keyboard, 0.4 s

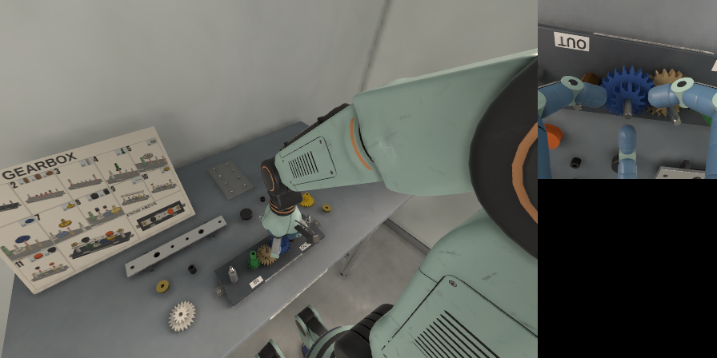R 31 514 290, 0 100 0, -97 0 -26, 42, tips 0 -29 133, 25 15 133, -25 14 133. Base. Camera 569, 0 69 72, 100 0 0

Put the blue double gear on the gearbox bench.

> f12
